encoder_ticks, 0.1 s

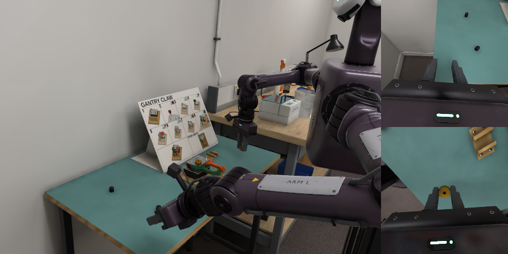R joints 66 78 -77 120 -84 -9 -95, 365 -330 72, 0 0 -100, 73 -69 0, 25. L joints 98 98 -125 125 -17 -12 -101, 483 319 116, 71 -27 -65, -36 -93 0, 32. Torso joints 738. Base. Camera 229 920 604, 27 -90 -35, -95 -31 6
2802,2934,1175,3416,1096,1940,962,25,3165,3169,630,3466,1856,1910,904,32,738,0,0,2048

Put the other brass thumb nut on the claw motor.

2931,2883,1053,3409,1097,1959,908,13,3167,3170,632,3468,1852,1911,905,32,736,0,0,2048
